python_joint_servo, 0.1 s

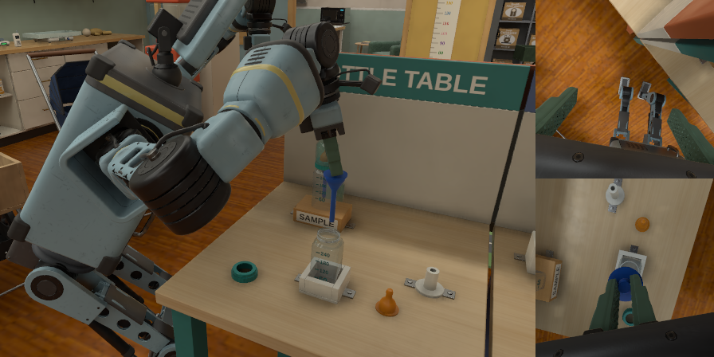R joints 156 70 -89 112 -78 107 -127, 449 -379 264, 26 -4 -97, -17 -99 -1, 15. L joints 163 43 -87 108 129 -108 72, 386 193 319, 0 0 -100, 0 -100 0, 110. Torso joints 330. Base. Camera 230 -1040 540, 14 91 -40, 99 -14 1
right.servo_j([2.722, 1.225, -1.548, 1.961, -1.364, 1.860, -2.219])
right.gripper.move(0.015)
left.servo_j([2.836, 0.754, -1.521, 1.886, 2.250, -1.886, 1.259])
left.gripper.move(0.110)
torso.move(0.330)
base.move(0.000, 0.000, 0.000)

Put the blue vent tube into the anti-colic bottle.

right.servo_j([2.703, 1.243, -1.552, 1.989, -1.368, 1.844, -2.210])
right.gripper.move(0.012)
left.servo_j([2.837, 0.754, -1.521, 1.886, 2.250, -1.886, 1.260])
